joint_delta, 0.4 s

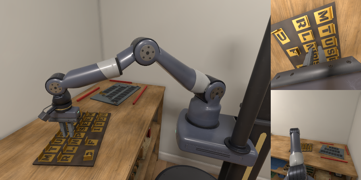R joints -31 65 39 0 76 104, 607 330 54, 0 0 -100, 96 29 0, 17. Torso joints 503. Base. Camera 183 719 468, 29 -88 -39, -95 -32 1

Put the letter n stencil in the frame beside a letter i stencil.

R502516503503486498500 B500500500
